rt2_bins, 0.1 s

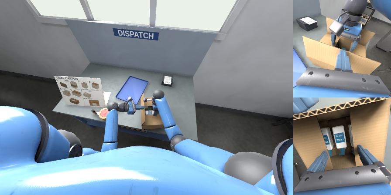R 473 -18 121, 0 6 -100, 99 16 1, 94. L 439 81 194, 32 -81 -49, -93 -37 0, 0. Base. Camera 98 8 892, 53 6 -84, 11 -99 0

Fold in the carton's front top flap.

0 128 128 128 128 128 128 1 129 121 122 128 128 128 254 128 128 128
